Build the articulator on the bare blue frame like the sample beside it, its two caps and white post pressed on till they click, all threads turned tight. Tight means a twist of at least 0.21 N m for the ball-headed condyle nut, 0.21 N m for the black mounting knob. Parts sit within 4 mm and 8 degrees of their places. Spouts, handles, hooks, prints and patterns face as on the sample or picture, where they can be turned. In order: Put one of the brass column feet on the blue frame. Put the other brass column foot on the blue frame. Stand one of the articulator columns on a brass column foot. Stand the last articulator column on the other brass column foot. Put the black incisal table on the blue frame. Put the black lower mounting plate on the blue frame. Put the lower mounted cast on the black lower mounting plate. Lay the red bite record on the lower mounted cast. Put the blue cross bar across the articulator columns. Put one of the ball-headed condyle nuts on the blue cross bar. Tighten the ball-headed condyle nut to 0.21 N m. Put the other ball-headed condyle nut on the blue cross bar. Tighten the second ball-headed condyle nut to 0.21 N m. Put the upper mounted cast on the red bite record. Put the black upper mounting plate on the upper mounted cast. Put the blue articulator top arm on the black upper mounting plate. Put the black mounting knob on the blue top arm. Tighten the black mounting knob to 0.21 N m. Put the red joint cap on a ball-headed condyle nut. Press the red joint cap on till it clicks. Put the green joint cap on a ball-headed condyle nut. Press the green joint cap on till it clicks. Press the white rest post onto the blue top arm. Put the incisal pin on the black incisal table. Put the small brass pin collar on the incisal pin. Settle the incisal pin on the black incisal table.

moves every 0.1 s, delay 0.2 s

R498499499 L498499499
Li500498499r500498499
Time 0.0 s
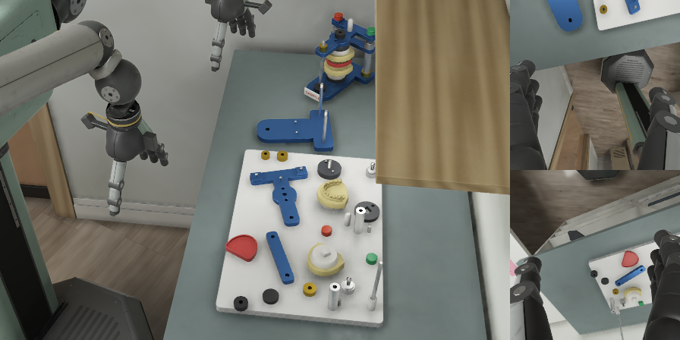C544 R444737488500600500540500592126t500425645i523574647m500574647r477574647e401645429 L487728585500600499460499408126t500576645i523426647m500426647r477426647e436638639

Li500490495r500490495
Li500486493r500486493
R499500500 Li500480489r500480489
L499499500i500485491r500485491
Li500487491r500487491
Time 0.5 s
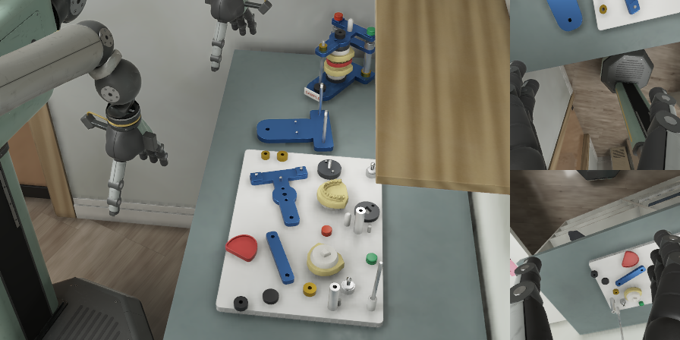C544 R444737488500600500540500592126t500425645i523574647m500574647r477574647e401645429 L486728585500600499460499408126t500576645i523412640m500426647r477412640e436638639

Li500491493r500491493
hold
R498499499
R498497499 L498496499
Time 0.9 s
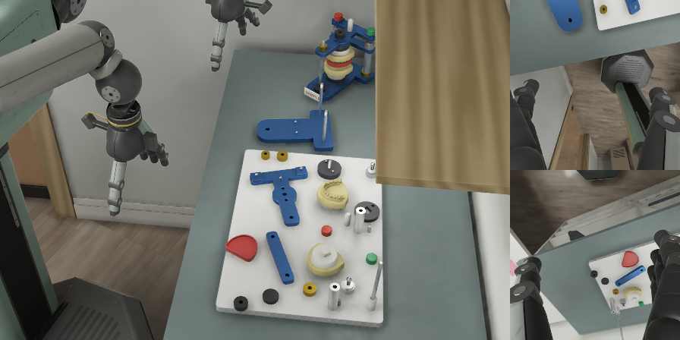C544 R444737488500600500540500592126t500425645i523574647m500574647r477574647e401645429 L487728585500600499460499408126t500576645i523399630m500426647r477399630e436638639

R498491499e500492500 L498491499e501491498
R498483500e501484500 L498483499e502483499
R498477500e501479500 L498477500e502478499
R498474499e499477501 L498473500e500477498
R499475499e499478501 L499474499e500477497
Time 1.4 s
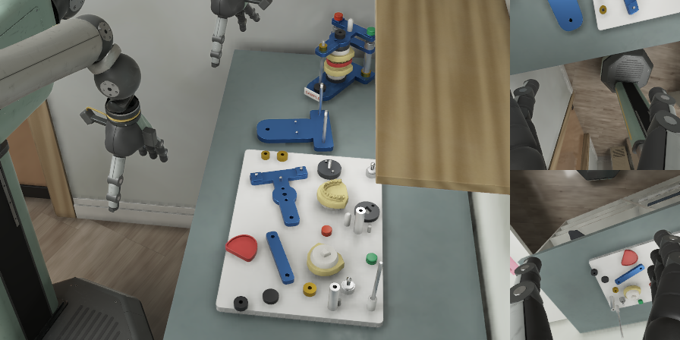C544 R444732488500600500540500592126t500425645i523574647m500574647r477574647e401639429 L487723585500600499460499408126t500576645i523399630m500426647r477399630e436632639

R499480499e501481500 L498479499e502480498
R499480500e502481500 L498480499e502480498
R499479500e501480500 L499479500e502479498
R498479500e501480500 L499478500e501479498
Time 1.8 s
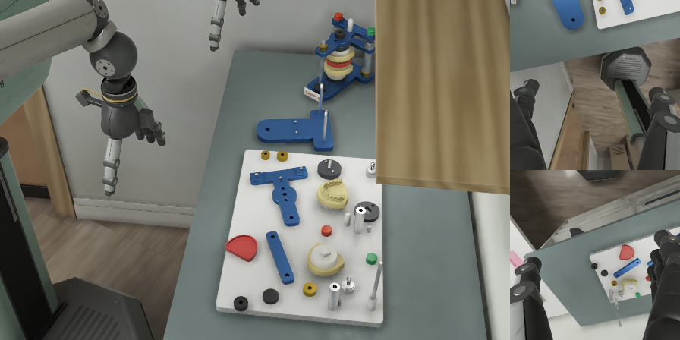C544 R444722488500600500540500592126t500425645i523574647m500574647r477574647e400629430 L486713585500600499460499408126t500576645i523399630m500426647r477399630e435622639

R498480499e501481500 L498480499e502480499
R498482499e502482500 L498482499e503481499
R498488499e503485500 L498487499e504484499
hold
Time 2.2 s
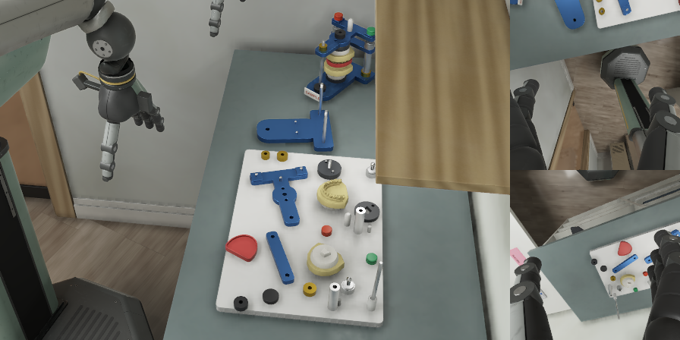C544 R444713488500600500540500592126t500425645i523574647m500574647r477574647e401621429 L487704585500600499460499408126t500576645i523399630m500426647r477399630e436614639

hold
hold
hold
hold
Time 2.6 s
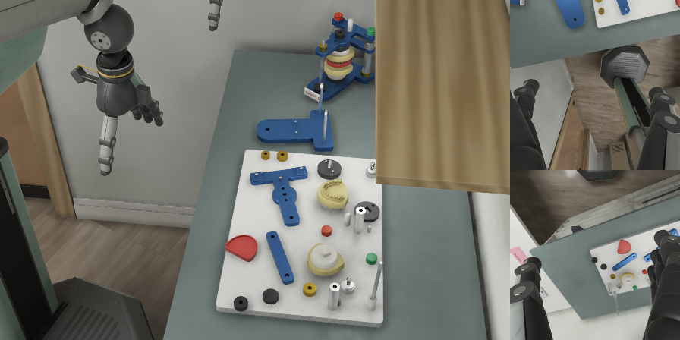C544 R444711488500600500540500592126t500425645i523574647m500574647r477574647e401619429 L487702585500600499460499408126t500576645i523399630m500426647r477399630e436612639

hold
L498498500500499500500
L499498502500498500500
L499499504499496500500
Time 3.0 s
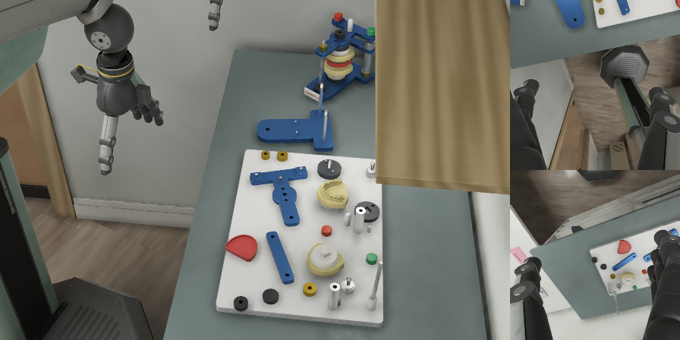C544 R444711488500600500540500592126t500425645i523574647m500574647r477574647e401619429 L487702585500600499460499408126t500576645i523399630m500426647r477399630e436612639

L498499506498493499500
L498499508498491499500e495503508
L498500510498489500500e494502507
L498500511497487501500e493505510
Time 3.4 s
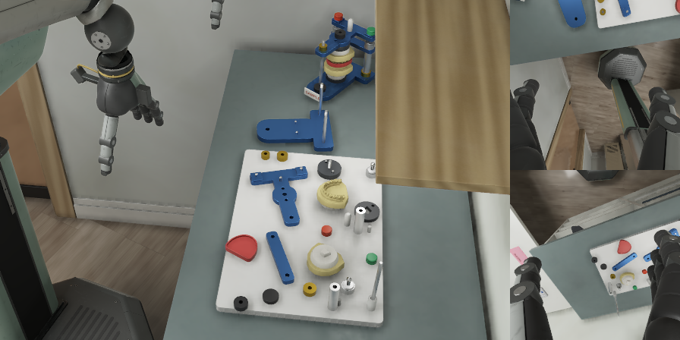C544 R444711487500600500540500592126t500425645i523574647m500574647r477574647e401619429 L487702587501600497468498405126t500576645i523399630m500426647r477399630e434614643

L497501512496485501500e492509513
L497502512496483501500e491510514
L496504513495481501500e491513516
L496505512494480502500e491515517
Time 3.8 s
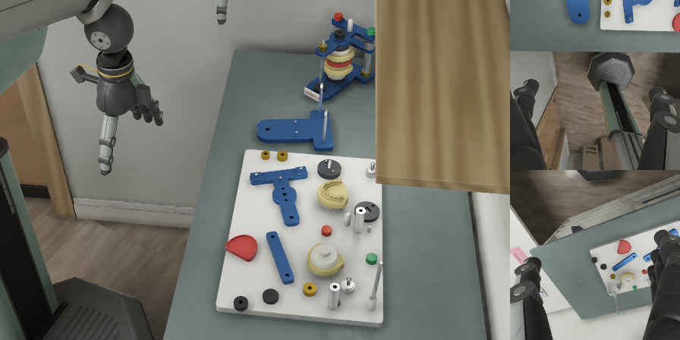C544 R444711488500600500540500592126t500425645i523574647m500574647r477574647e401619429 L487702592500600492488492401126t500576645i523399630m500426647r477399630e430617649

L495507511494479503500e491517517
L494509509493479504500e492520516
L493511507493478505500e492522516
L493512504493477506500e494524515
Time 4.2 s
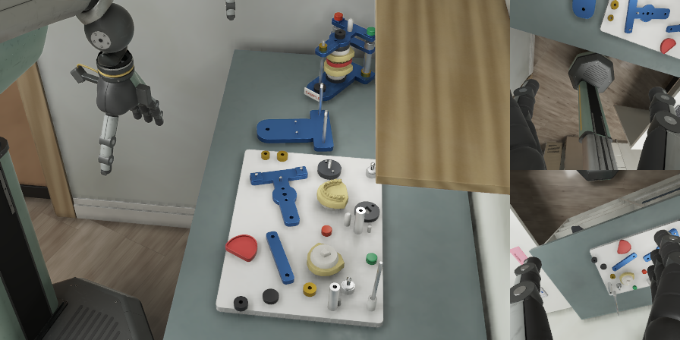C544 R444711488500600500540500592126t500425645i523574647m500574647r477574647e401619429 L485706598500599483520483403126t500576645i523399630m500426647r477399630e425626657

L493514500492477508500
L493516496491478509500
L493517493492477510500e501532512
L494517489492477511500e504534510
